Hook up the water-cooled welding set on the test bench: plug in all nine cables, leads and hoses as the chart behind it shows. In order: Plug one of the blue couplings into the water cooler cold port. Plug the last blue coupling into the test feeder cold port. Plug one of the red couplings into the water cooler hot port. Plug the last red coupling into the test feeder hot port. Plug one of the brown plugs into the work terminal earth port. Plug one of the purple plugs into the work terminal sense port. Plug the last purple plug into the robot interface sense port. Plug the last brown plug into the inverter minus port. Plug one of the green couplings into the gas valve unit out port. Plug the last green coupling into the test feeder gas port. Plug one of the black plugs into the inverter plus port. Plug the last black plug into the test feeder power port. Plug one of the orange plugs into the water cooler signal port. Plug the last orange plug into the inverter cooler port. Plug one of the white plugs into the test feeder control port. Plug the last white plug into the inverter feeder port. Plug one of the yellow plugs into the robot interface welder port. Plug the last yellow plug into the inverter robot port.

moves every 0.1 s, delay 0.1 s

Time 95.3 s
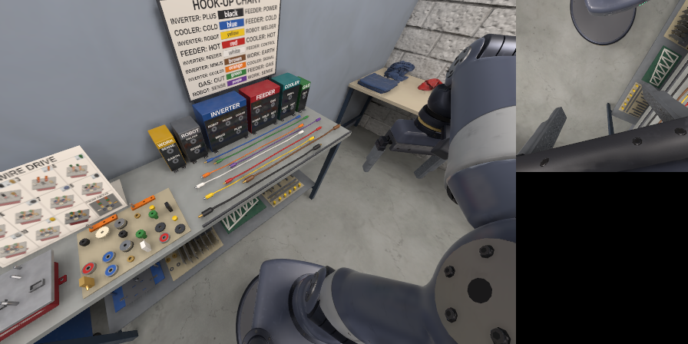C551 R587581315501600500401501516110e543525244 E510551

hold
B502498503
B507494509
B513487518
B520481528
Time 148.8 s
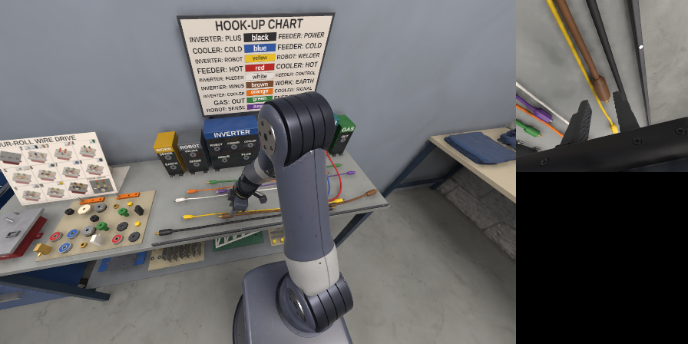C548 R476664341458591495511500401033e519538305 E492548

hold
hold
hold
R492509499500499496500
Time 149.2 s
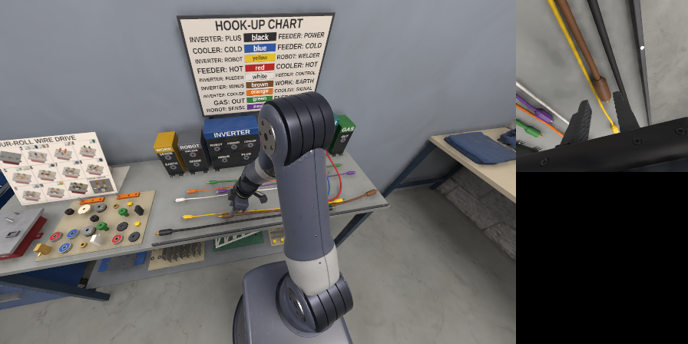C548 R476664342458591495511500401033e520538306 E492548

R484519499501499493500
R486523499501499494500
R495521499
R500516499
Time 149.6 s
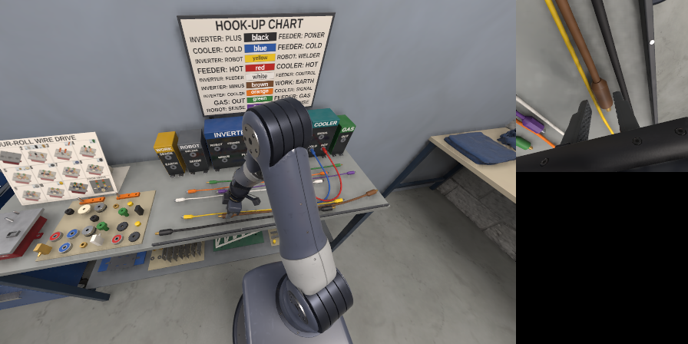C548 R471672341465594496512500401033e513542309 E492548

R501511499
R501505499
hold
hold
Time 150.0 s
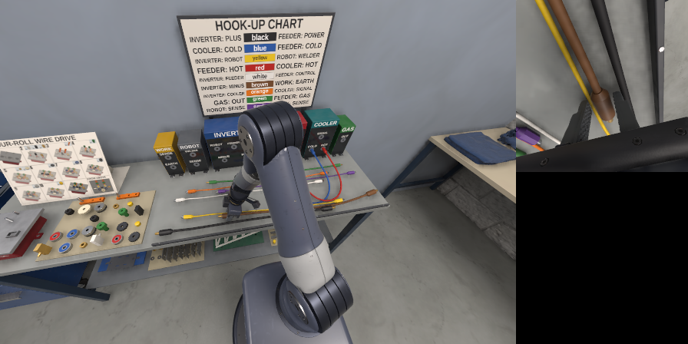C548 R471676341465593496512500401033e511546312 E492548

R501500500500500500467
hold
hold
hold
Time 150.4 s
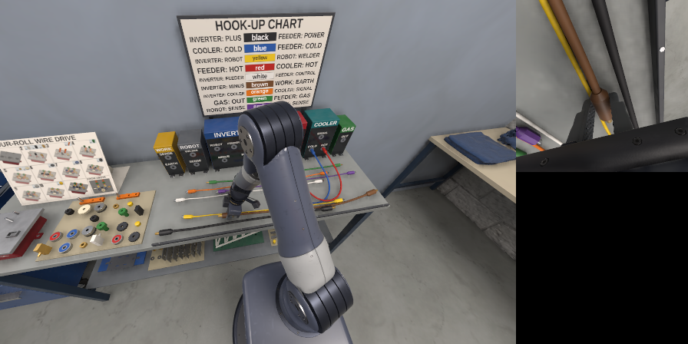C548 R471676341465594496512500401023e511546312 E492548

hold
hold
R498483500
R495467502499501501500
R490466505498507502500
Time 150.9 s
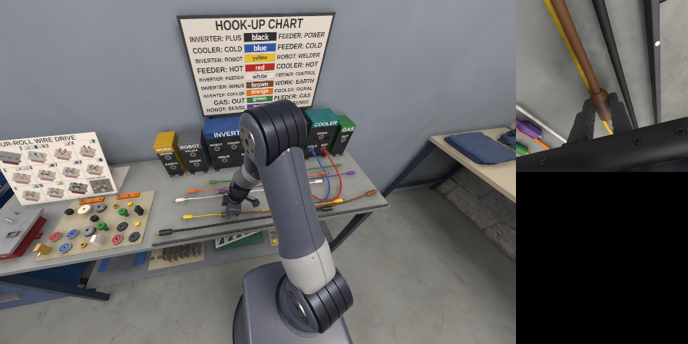C548 R470671341465593496512500401023e512544310 E492548

R485473508497512503500
R480473511496515503500
R476469514495517504500
R471468516495518504500
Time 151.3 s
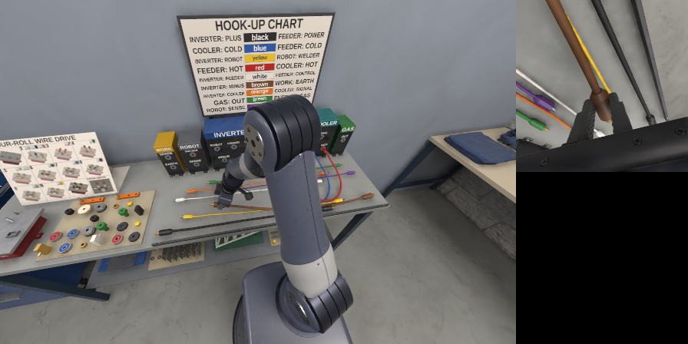C548 R463659346460592498493495400023e514539303 E492548

R468472518495518504500
R466479518495518504500
R467485518495518504500
R468490517495518504500
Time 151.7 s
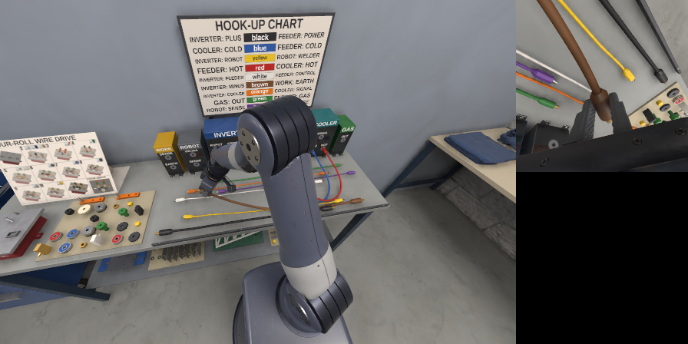C548 R449648353456590502467486407023e512539301 E492548

R469494517495518504500
R469499517495518504500
R468501519495518504500
R466502520496518504500
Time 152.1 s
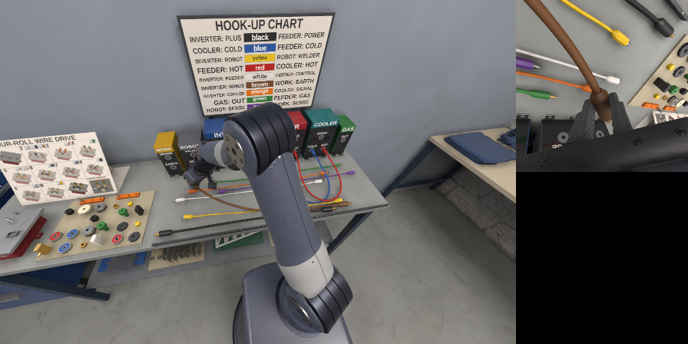C548 R434646361452587508444477420023e506543305 E492548

R466502519496518504500
R467503518495518504500
R470503517495518505500
R471505517495518505500
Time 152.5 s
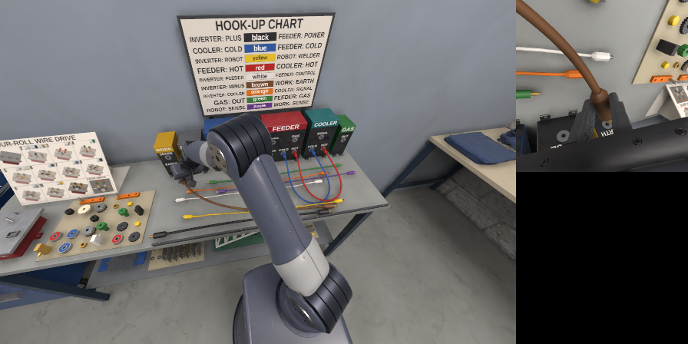C548 R419648370450586515427468440023e497550309 E492548

R473508517496518504500
R469516520496518504500
R466522522495517504500
R471525520495517504500
